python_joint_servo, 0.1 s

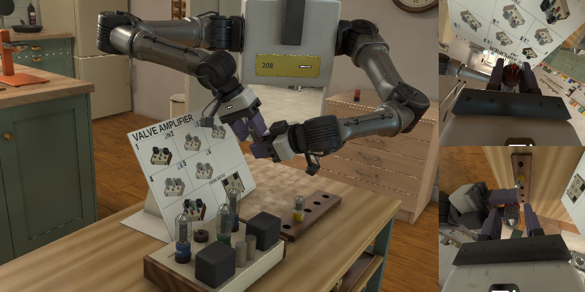R joints 95 49 -103 111 109 -53 -93, 490 -142 283, 0 53 -85, -56 -70 -44, 44. L joints 66 9 -77 69 130 -73 -63, 487 -119 245, -57 -71 -41, 82 -49 -30, 30. Torso joints 352. Base. Camera 1469 -243 602, -94 2 -34, 1 100 4
right.servo_j([1.654, 0.863, -1.796, 1.930, 1.897, -0.927, -1.619])
right.gripper.move(0.044)
left.servo_j([1.160, 0.158, -1.336, 1.210, 2.263, -1.273, -1.097])
left.gripper.move(0.030)
torso.move(0.352)
base.move(0.000, 0.000, 0.000)

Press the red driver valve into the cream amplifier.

right.servo_j([1.652, 0.863, -1.797, 1.933, 1.889, -0.922, -1.616])
right.gripper.move(0.006)
left.gripper.move(0.000)
